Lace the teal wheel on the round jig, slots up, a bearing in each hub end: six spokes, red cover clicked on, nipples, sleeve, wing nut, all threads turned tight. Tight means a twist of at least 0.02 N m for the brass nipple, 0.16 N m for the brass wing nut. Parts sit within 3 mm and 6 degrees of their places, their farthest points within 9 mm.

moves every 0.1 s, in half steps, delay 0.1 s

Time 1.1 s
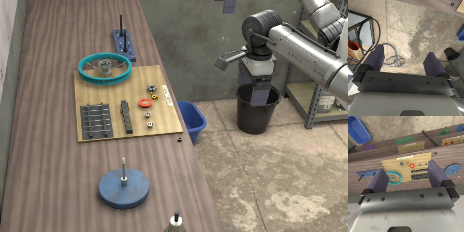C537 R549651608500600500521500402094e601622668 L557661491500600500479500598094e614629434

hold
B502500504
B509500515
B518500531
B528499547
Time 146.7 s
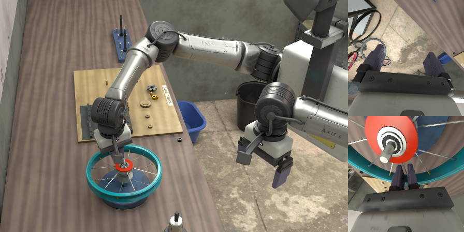C537 R468728500509599515410514459005e496665567 L557677436500600500436500577094e635645412

hold
hold
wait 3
R505500503501506496500
R511500504502516489500
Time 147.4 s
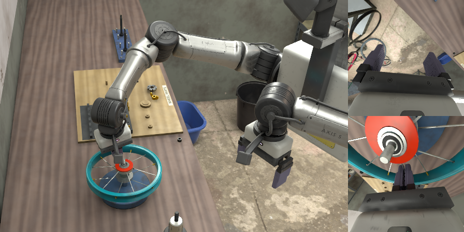C537 R468728501509599515410514459002e496665567 L557677436500600500436500577094e635645412

R522500506505530483500
R532500506506542476500
R540500505503552471500
R545500499500560467500
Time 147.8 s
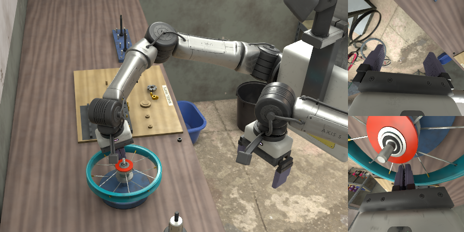C537 R473728502526596513406528482002e495667568 L557677436500600500436500577094e635645412

R546500495497562464500e494514532
R545500489493560465500
R538498485490556469500
R531498484489550474500
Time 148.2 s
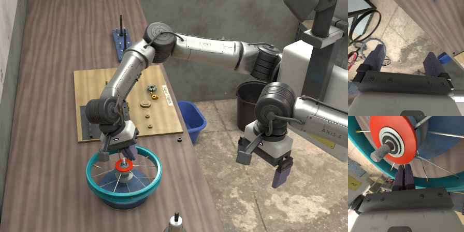C537 R483727500552585490418552523002e494671576 L557677436500600500436500577094e635645412

R524500485490536482500
R514500489492524489510
R507500495495512495507
hold
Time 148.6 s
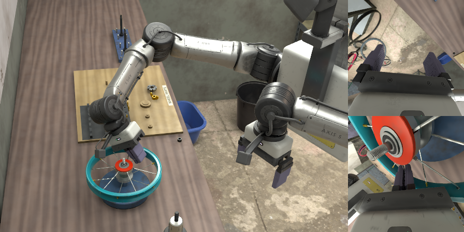C537 R486727497556579476429561535002e494673582 L557677436500600500436500577094e635645412

hold
R500500500
hold
hold
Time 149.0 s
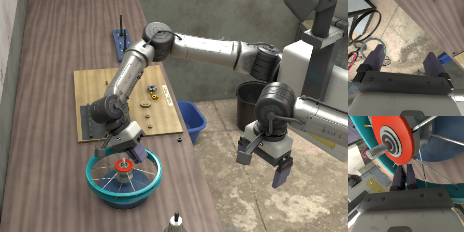C537 R487727497556579475430562535008e493673582 L557677436500600500436500577094e635645412

hold
R498502500524508528500
R496504503546518560500
R494500503563524582500e524410446
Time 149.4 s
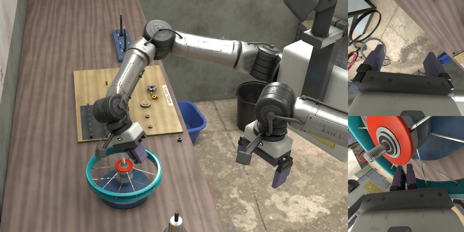C537 R486728498532594490420532551008e495666579 L557677436500600500436500577094e635645412

R493500505568526589500e524436426
R493498503569526591500e521466410
R493496503563524585500e525480397
R494496503552520569500
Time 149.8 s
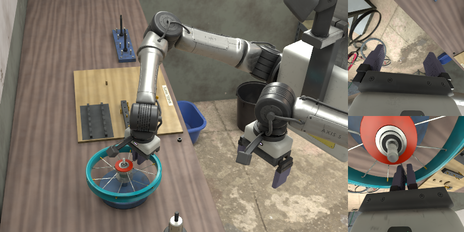C537 R485728499475591534434458563008e500656562 L557677436500600500436500577094e635645412

R496496503539514552492
R498496500522508530500
hold
R500500502
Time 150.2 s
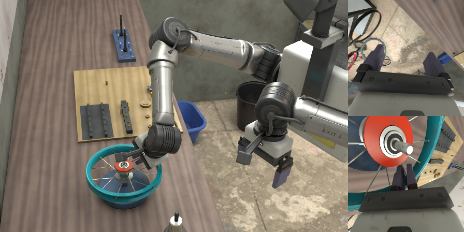C537 R484727499461579547447439559003e504654550 L557677436500600500436500577094e635645412

R500502502497498493500
R502506500472490463500
R506506497447480429500
R506504497431474409500
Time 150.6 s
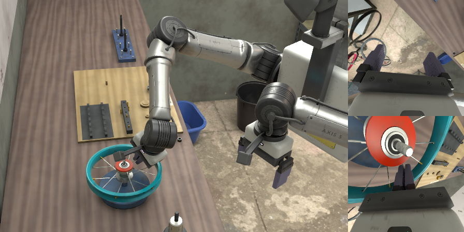C537 R485728498487596524427475563002e499658562 L557677436500600500436500577094e635645412

R507502497429472406500
R509502494426472404500
R507498497429474410510e483594569
R504498499449482435507
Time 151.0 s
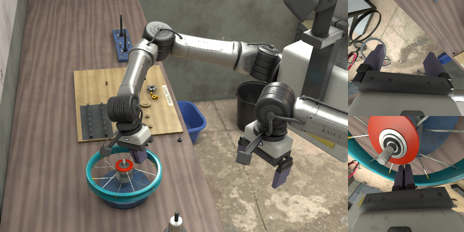C537 R486727497542589484423545545002e493676582 L557677435500600500436500577094e635645412

R502498500474492468500
R502502500505502505500
R498504500530510537500
R496502501549518566500
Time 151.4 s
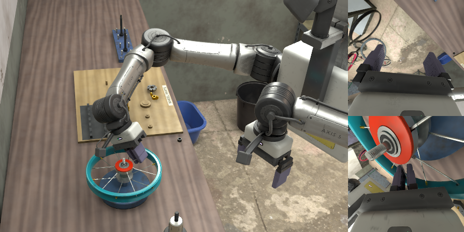C537 R486728498539591486422541548008e493676582 L557677436500600500436500577094e635645412

R493502503563524583500
R493500505571528592500
R493496505571528592500e539416378
R494494503558522578500e540442382
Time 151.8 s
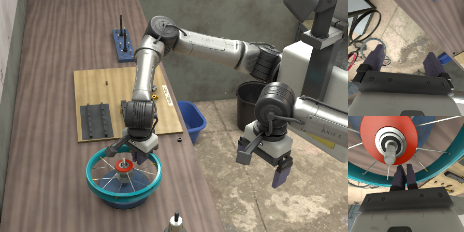C537 R485728499486596525428472564008e498659565 L557677436500600500436500577094e635645412

R496494503544516559492e526484413
R496498503527510535500
R498500502514504518500
hold
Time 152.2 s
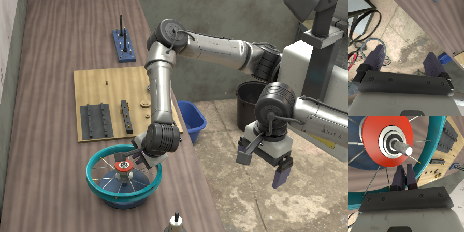C537 R484727499462580547446440559003e502657552 L557677436500600500436500577094e635645412

hold
R500500500500500500500
hold
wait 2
R504504499474490462500
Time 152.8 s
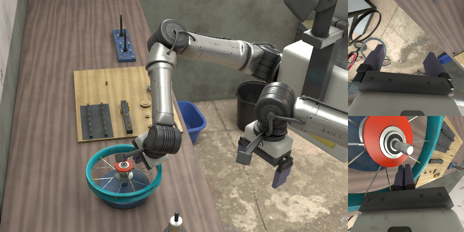C537 R484727499461579547446439559002e503657552 L557677436500600500436500577094e635645412

R506506497445480427500
R504504499429474408500
R506502497427472406500
R509500494426472404500
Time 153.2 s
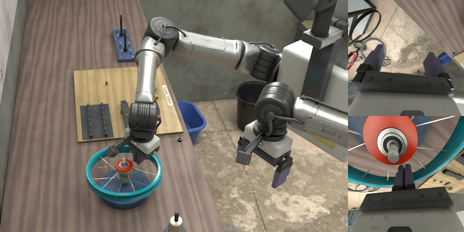C537 R486728498519598499419516556002e495668575 L557677436500600500436500577094e635645412

R509498494429474410510
R504496497449482437507
R500498500474492468500
R500500500503502504500
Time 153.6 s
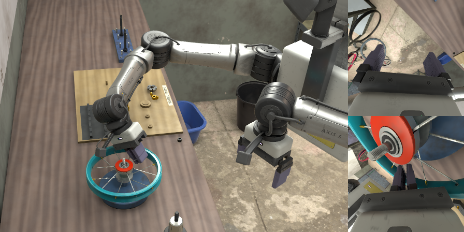C537 R486727498554581476428559537008e493682584 L557677436500600500436500577094e635645412

R498504500527510532500
R496502501549518562500e510422466
R493502503563524582500
R493498503569526595500
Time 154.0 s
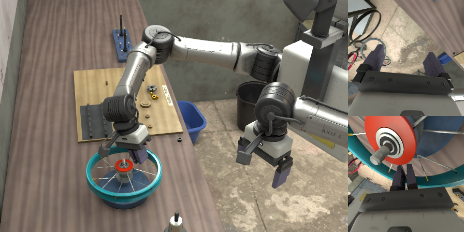C537 R486728498518598499419516557008e494670577 L557677436500600500436500577094e635645412

R493498505569526595500
R495496505563524583500
R495496505551520565492
R496496503530512539500
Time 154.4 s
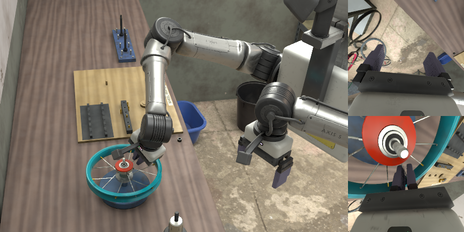C537 R485728499466584542442446561008e501658555 L558677435500600500436500577094e635645412

R498498500511504516500
hold
hold
hold
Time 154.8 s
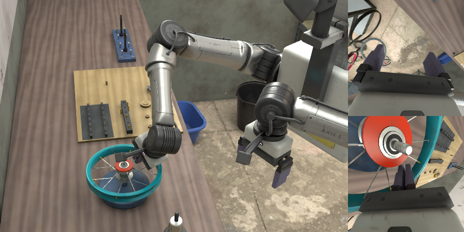C537 R484727499461579547447439559003e502657552 L557677436500600500436500577094e635645412

R502502500495498493500
R504504499472490463500
R506504497447480429500e464528607
R504504497434474411500
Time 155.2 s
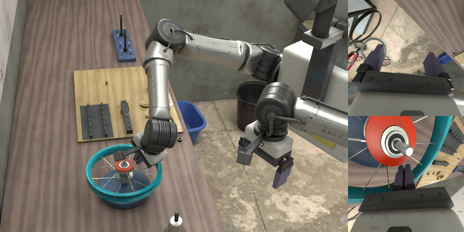C537 R485728498480594529431466563002e498660563 L558677435500600500436500577094e635645412

R506502497429472406500
R509500494426472404500
R507498495429474410510
R504498497449482437507
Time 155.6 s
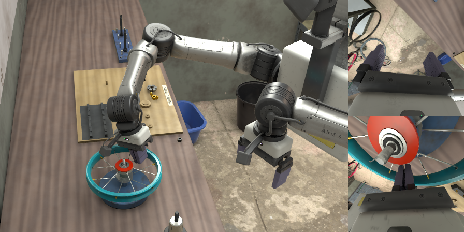C537 R486728497548586480425552542002e493678582 L557677436500600500436500577094e635645412

R502498500474492468500
R500500500503502504500
R498502500525510532500
R496502501549518562500e510422466
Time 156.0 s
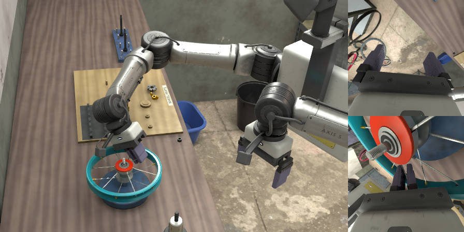C537 R486728498545587481424549543008e493679583 L557677436500600500436500577094e635645412

R494502503565524581500
R493498503571526592500
R493498505569526595500
R493496505561524584500
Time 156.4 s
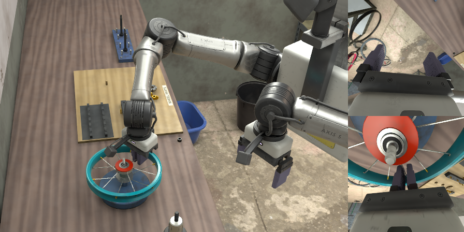C537 R485728499487596524427474563008e497661566 L557677436500600500436500577094e635645412

R495496505550520568492
R496496503530512539500
R500498500513504516500
hold
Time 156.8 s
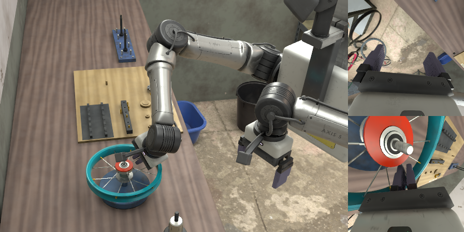C537 R484727499461579547447439559003e502657552 L558677435500600500436500577094e635645412

hold
hold
R500502500495498493500
R502504500472490463500e481506559
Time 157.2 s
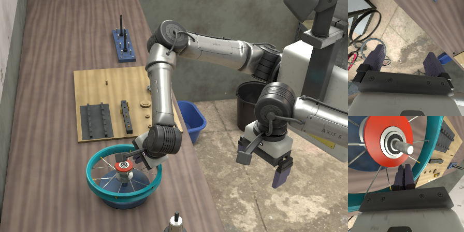C537 R485727499464582544444443560002e502657552 L558677435500600500436500577094e635645412

R506506497447480429500
R506504497432474411500
R507502497429472406500
R509500496426472404500
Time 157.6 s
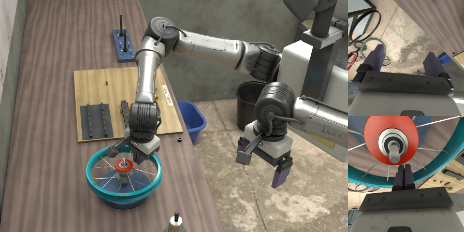C537 R486728498511599505420506559002e495667575 L557677436500600500436500577094e635645412

R507498497429474410510
R504498499449482437507
R502498500473490465500
R502500500489496486500
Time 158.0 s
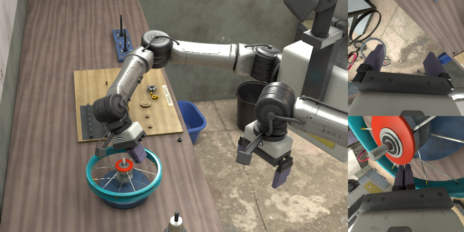C537 R486727497555580476429560537002e493682584 L557677436500600500436500577094e635645412

R502500500
hold
hold
hold
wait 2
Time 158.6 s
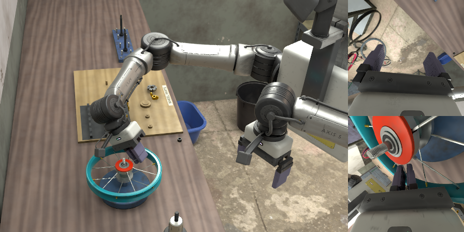C537 R487727497556579475430562535008e493683584 L557677436500600500436500577094e635645412

R498502500524508528500e504458489
R496504503546518558500
R494500501563524582500
R493502503568526589500
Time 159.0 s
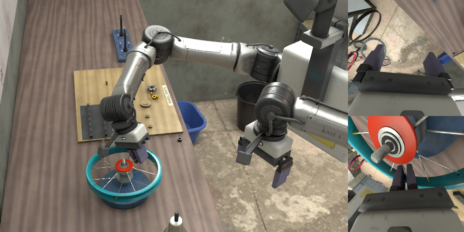C537 R486728498524597495420523555008e494671579 L557677436500600500436500577094e635645412

R493498503569526591500
R493496505563524585500
R495494505552520569500
R496496503539514552492e532472414
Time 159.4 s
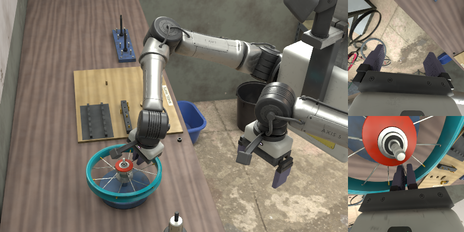C537 R485727499471588538438453562008e500658558 L557677435500600500436500577094e635645412

R496498503522508528500
hold
R500500502502500502500
R500500500
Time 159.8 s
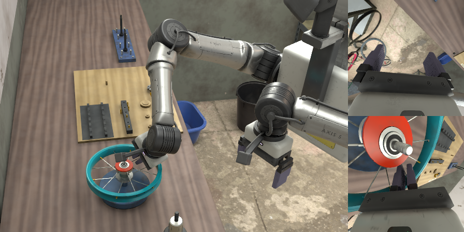C537 R484727499461579547447439559003e503656551 L557677436500600500436500577094e635645412

R502500500500500500500
R502500500495498495500
R502504498472490463500
R504506497447480429500
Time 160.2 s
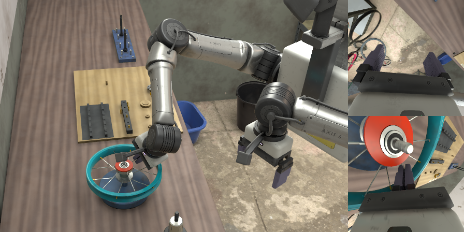C537 R485728498474590535435456562002e501657556 L558677435500600500436500577094e635645412

R504504497431474409500
R507502497429472406500
R509500494426472404500
R507498495429474410510
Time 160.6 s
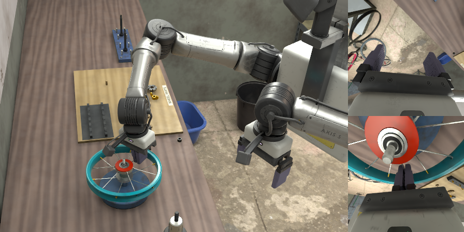C537 R486728498527596493420527553002e494673579 L557677436500600500436500577094e635645412

R504498499449482437507e493564536
R502500500475492468500
R500500498503502504500
R498502500525510532500
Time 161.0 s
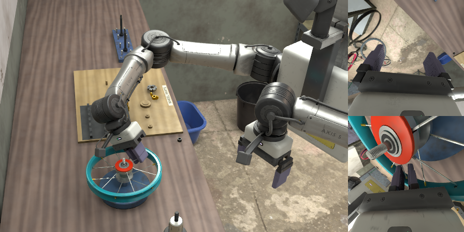C537 R486728497552582477427557539009e493680583 L557677436500600500436500577094e635645412

R496502503547518562500
R494502503563524582500
R493500503571526592500
R493498503571528594500
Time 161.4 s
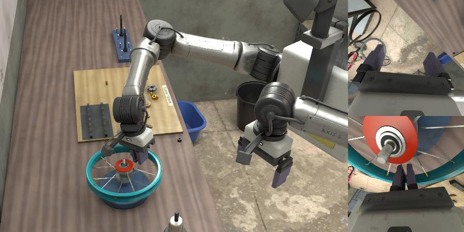C537 R485728498494598517424484563008e496665572 L557677436500600500436500577094e635645412

R493496505563524583500
R495494505550520568492
R496496503530512541500
hold
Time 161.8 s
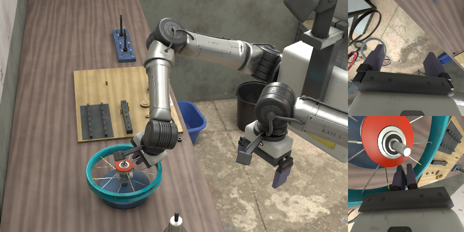C537 R484727499462580546446440559008e502657552 L558677436500600500436500577094e635645412

hold
hold
hold
R502502500497498494500e499494506
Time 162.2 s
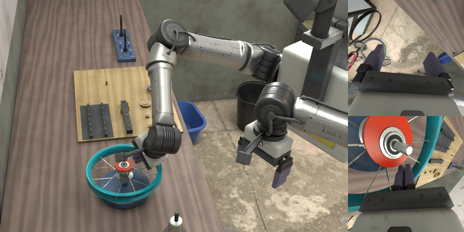C537 R484727499462580547447439559002e503657552 L557677436500600500436500577094e635645412

R504504499472490463500
R506504497447480429500
R504504499431474409500
R506502497427472406500
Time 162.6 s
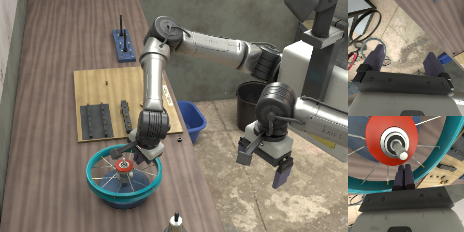C537 R485728498503599511421495561002e497663569 L557677436500600500436500577094e635645412

R509502494426472404500
R507498497429474410510
R504498499449482437507e493564536
R502498500474492468500
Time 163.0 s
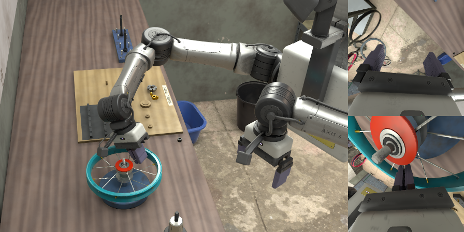C537 R486727497551583478427556539002e493680583 L557677436500600500436500577094e635645412

R500500500505502507500
R498502500530510537500
R496502501549518566500
R493504503563526583500
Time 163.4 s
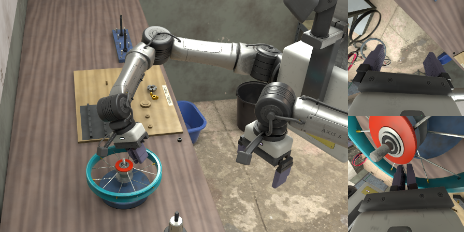C537 R486728498531594490420532551008e494673580 L557677436500600500436500577094e635645412

R493500505571528592500
R493496505571528592500
R494494503558522576500
R496496503542516557492
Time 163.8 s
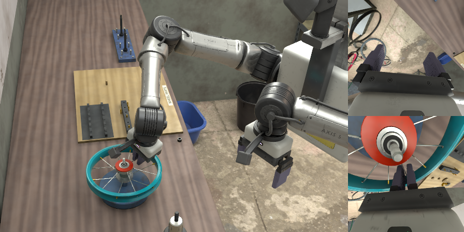C537 R485728499474590535435457563008e500658560 L558677435500600500436500577094e635645412

R497498505527510535500
R498498502516506519500
hold
hold
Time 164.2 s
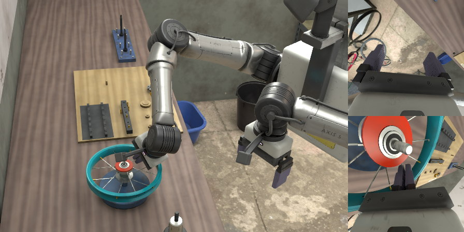C537 R484727499462579548447439559002e503656551 L557677436500600500436500577094e635645412

hold
hold
R500500500
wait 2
R502504498472488463500e479506559
R505506495445478427500
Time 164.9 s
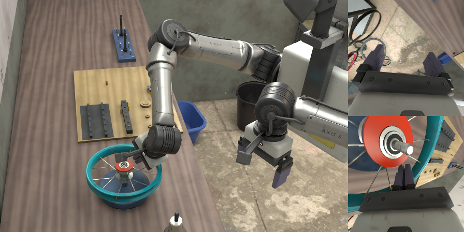C537 R485728499468585542440448561002e502657555 L558677435500600500436500577094e635645412

R504504497429474408500
R506502497429472406500
R509500494426472404500
R509498494429474410510
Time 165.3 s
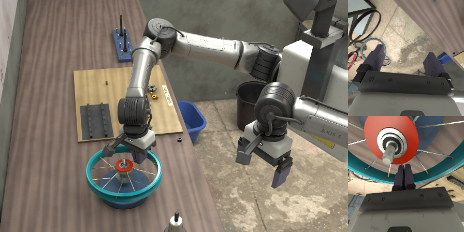C537 R486728497535593488421536549002e494672579 L557677436500600500436500577094e635645412

R504496497449484437507
R500498500474492468500
R500500500503502504500e502488502
R498504500525510532500
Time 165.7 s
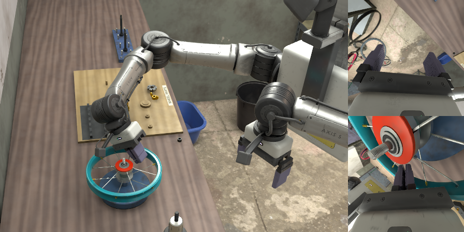C537 R487728498549585479426553541009e493680583 L557677436500600500436500577094e635645412

R496502501547518562500
R493502503563524582500
R493500503571526592500
R493498505571528594500
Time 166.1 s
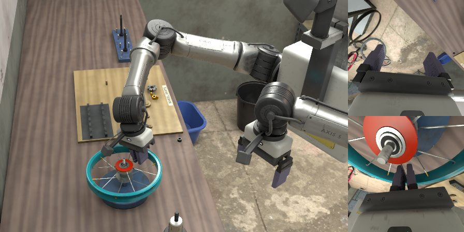C537 R485728498502599511421495562009e496664572 L557677436500600500436500577094e635645412

R495496505563524583500e541436378
R494494503550520568492
R496496503530512541500
hold
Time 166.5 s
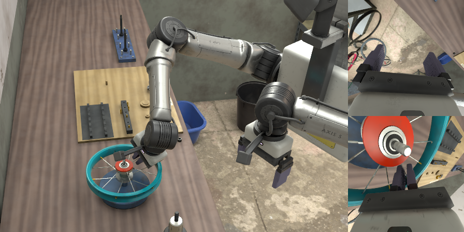C537 R484727499462580546446440559005e503655552 L558677435500600500436500577094e635645412

hold
hold
hold
R502502500495498493500
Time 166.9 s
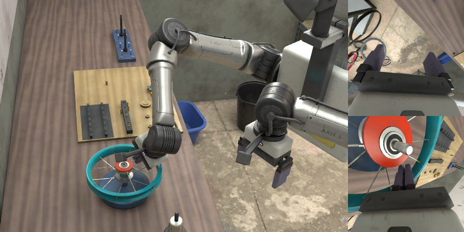C537 R484727499461579547447439559002e503655551 L557677436500600500436500577094e635645412

R502504498472490463500
R504504497448480431500
R506504497432474411500
R507502497429472406500
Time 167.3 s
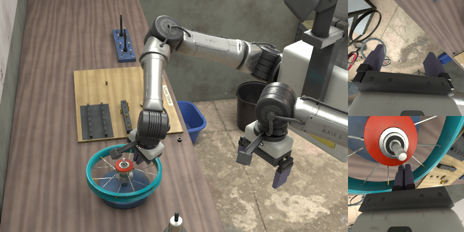C537 R485728498495598517424485563002e497662569 L557677436500600500436500577094e635645412

R509500494426472404500
R507498497429474410510
R504496499449482437507e490570533
R502498500474492468500
